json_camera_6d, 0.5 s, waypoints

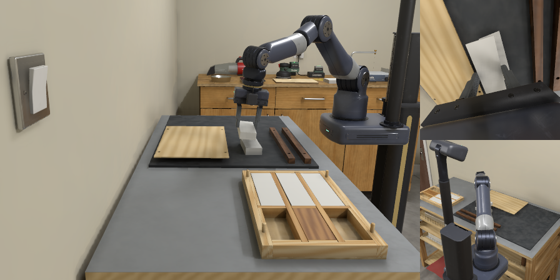R 126 -53 1346, -10 95 31, 100 9 4, 52. Base. Camera 409, 1 -96 -27
{"arm": {"position": [0.126, -0.053, 1.346], "rotation": [-0.004, -0.312, 0.950, 0.995, 0.093, 0.035], "gripper": 0.052}, "base": [0.000, 0.000, 0.000]}

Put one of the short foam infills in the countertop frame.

{"arm": {"position": [0.126, -0.053, 1.345], "rotation": [-0.004, -0.313, 0.950, 0.995, 0.093, 0.035], "gripper": 0.048}, "base": [-0.002, 0.090, 0.000]}
